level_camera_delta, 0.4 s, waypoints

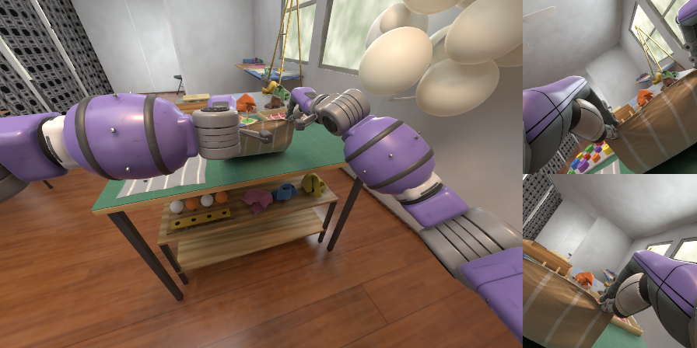R 90 185 545, -20 73 65, -21 -68 70, 0, tips 14 40 125, 22 48 125, 4 50 126, -12 46 122. L -86 185 464, -11 73 67, 12 68 -72, 0, tips 14 -39 125, 22 -50 126, 7 -49 125, -12 -47 122. Base. Head 0 37. Camera 360, 0 60 80, 100 0 0

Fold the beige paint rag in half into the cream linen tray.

R499454499500500500500t505538479i496479489m501487492 L502454494499500500500t506460479i497524488m498510494r500500500 B501500500 E500500
